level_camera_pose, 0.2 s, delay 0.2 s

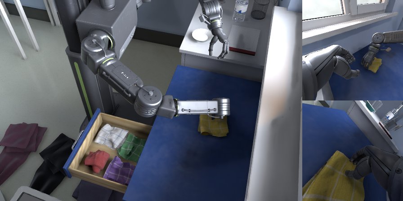R 252 1095 821, 0 100 0, 18 0 98, 27, tips 13 19 104, 18 59 105, 3 59 105, -10 60 102, -23 61 92. L 257 883 988, -31 82 -49, -80 5 60, 29, tips 13 -19 104, 18 -60 105, 3 -60 105, -10 -61 102, -23 -62 91. Base. Camera 1217, -2 77 64, 100 3 0
R563774455500600500518500598027t500500500i500500500m500500500r500500500l500500500 L564721497469582451420505560029t500500500i500500500m500500500r500500500l500500500 B500500500

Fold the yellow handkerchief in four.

R563774455500600500518500598006t502519495i500491498m501495499r500495500l500495500 Lr500500499
